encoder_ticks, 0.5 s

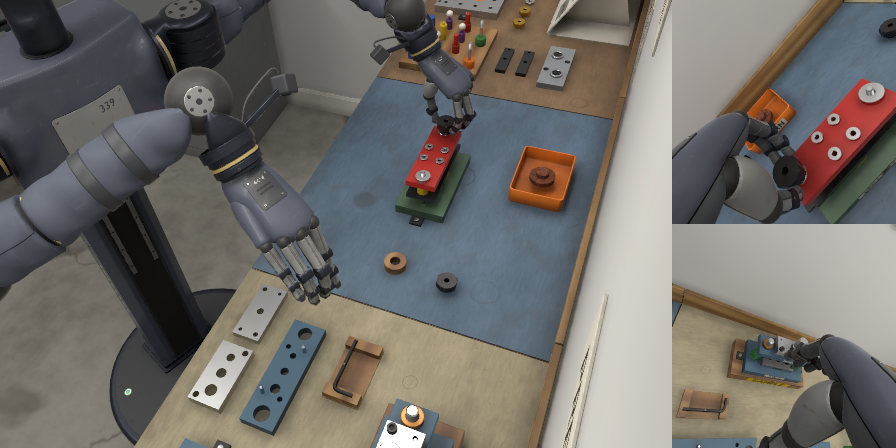R joints 103 10 -76 85 -114 97 -110, 573 37 313, 0 0 -100, 100 0 0, 96, tips 15 -12 123, 21 106 124, 4 106 125, -13 107 122, -28 104 102. L joints 89 110 -93 114 80 -50 14, 391 536 113, -1 0 -100, -99 -11 1, 30, tips 15 -25 124, 24 -70 125, 6 -69 125, -10 -42 56, -22 -42 51. Torso joints 712. Camera 1002 -218 915, -54 40 -74, 68 73 -10
3223,2162,1184,3011,747,3148,800,96,15,-12,123,21,106,124,4,106,125,-13,107,122,-28,104,102,3058,3297,985,3347,2958,1478,2210,30,15,-25,124,24,-70,125,6,-69,125,-10,-42,56,-22,-42,51,712

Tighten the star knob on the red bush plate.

3222,2163,1183,3012,747,3147,800,96,15,-12,123,21,106,124,4,106,125,-13,107,122,-28,104,102,3096,3208,959,3116,3414,1319,1388,15,17,-40,120,23,-62,124,6,-64,123,-11,-43,56,-21,-41,52,712
